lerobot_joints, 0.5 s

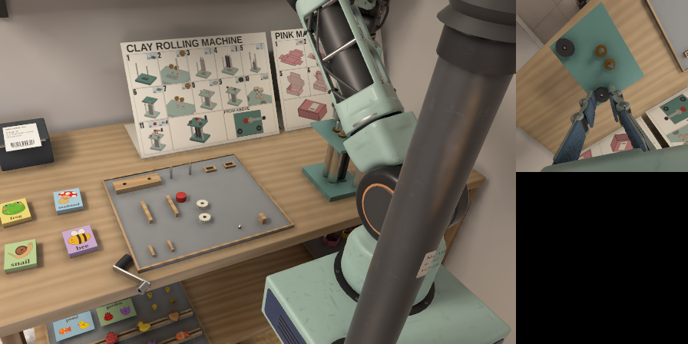R joints -5 52 -61 84 47 71 141, 512 -291 177, 0 0 -100, 39 92 0, 25. Torso joints 416. Base. Camera -280 430 698, 70 -43 -57, -47 -88 9
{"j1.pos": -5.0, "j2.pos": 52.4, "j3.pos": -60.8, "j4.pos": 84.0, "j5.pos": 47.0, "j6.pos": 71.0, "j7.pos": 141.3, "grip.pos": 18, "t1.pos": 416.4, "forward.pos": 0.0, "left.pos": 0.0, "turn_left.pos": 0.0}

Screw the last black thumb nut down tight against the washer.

{"j1.pos": -6.6, "j2.pos": 55.3, "j3.pos": -65.0, "j4.pos": 83.6, "j5.pos": 50.8, "j6.pos": 73.4, "j7.pos": 167.7, "grip.pos": 0, "t1.pos": 416.6, "forward.pos": -0.2, "left.pos": -0.1, "turn_left.pos": 0.0}
